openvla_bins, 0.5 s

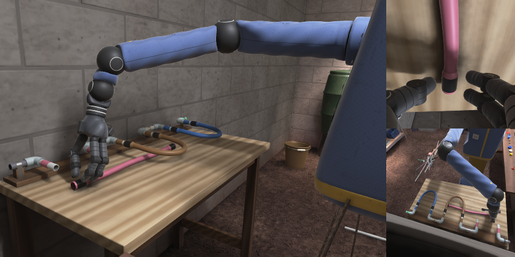R -334 136 880, -18 98 -10, 83 9 -56, 42, tips 0 -33 176, 15 32 178, -15 32 178. Base. Camera 395, 4 -97 -24

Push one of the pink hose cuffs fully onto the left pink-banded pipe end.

125 139 127 127 128 129 46 128 133 128 128 124 128 128 122 128 128 128 128
